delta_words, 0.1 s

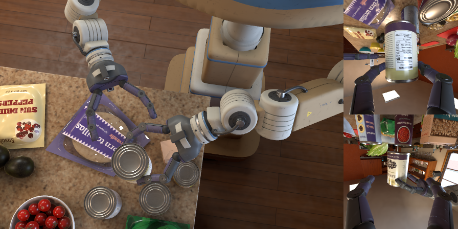R -100 808 193, 36 0 -93, 93 0 36, 120, tips 0 -69 146, 0 68 147. L -68 776 107, -84 42 -33, 36 0 -93, 65, tips 0 44 146, 0 -38 146. Camera 1000, 1 97 26, 100 -1 0

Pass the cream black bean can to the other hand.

R right 4 down 1 near 12 close 21t500513500i500488500 L up 1 tipaway 0 close 15t500466491i500551479
